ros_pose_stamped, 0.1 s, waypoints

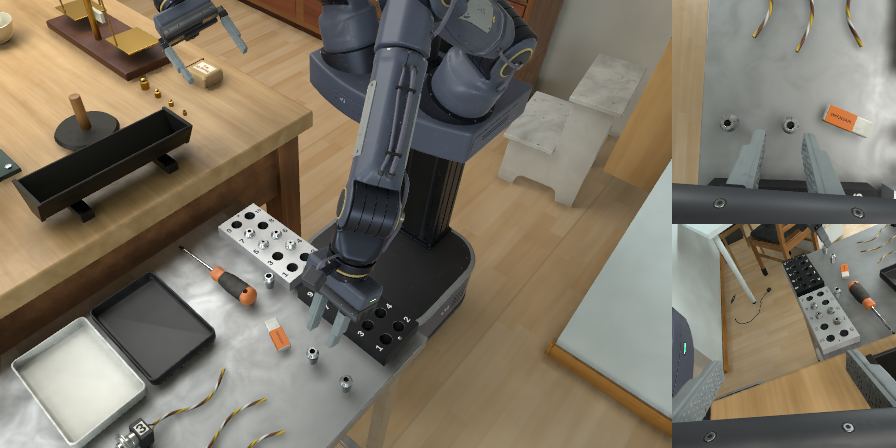R 435 -181 263, 4 83 -56, 96 -19 -22, 110. L 643 299 84, 35 -2 -93, -4 -100 1, 32. Camera 967 593 787, -52 -45 -73, -67 74 3
right_pose: {position: {x: 0.4348, y: -0.1814, z: 0.2631}, orientation: {x: -0.714, y: -0.519, z: -0.293, w: 0.367}}
right_gripper: {position: 0.1100}
left_pose: {position: {x: 0.6429, y: 0.2993, z: 0.0844}, orientation: {x: 0.983, y: -0.018, z: 0.180, w: 0.007}}
left_gripper: {position: 0.0322}

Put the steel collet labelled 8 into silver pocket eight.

right_pose: {position: {x: 0.4347, y: -0.1817, z: 0.2630}, orientation: {x: -0.714, y: -0.520, z: -0.293, w: 0.367}}
left_pose: {position: {x: 0.6605, y: 0.3559, z: 0.0763}, orientation: {x: 0.982, y: 0.032, z: 0.185, w: -0.003}}
